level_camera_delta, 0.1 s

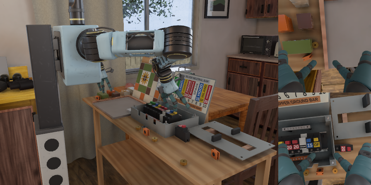R 162 365 1103, 30 94 15, 43 1 -90, 112, tips 19 -92 115, 19 92 115, -19 33 131, -19 -33 131. L -241 409 1599, 14 99 7, 44 0 -90, 112, tips 19 92 115, 19 -91 116, -19 -30 131, -19 30 131. Base. Camera 497, 0 26 96, 100 2 0

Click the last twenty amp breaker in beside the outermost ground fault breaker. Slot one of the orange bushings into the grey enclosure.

R502503483499572504500t500500499m500500500r500500500 L463522554504461496500t500500500i500499499m500499500r500501500
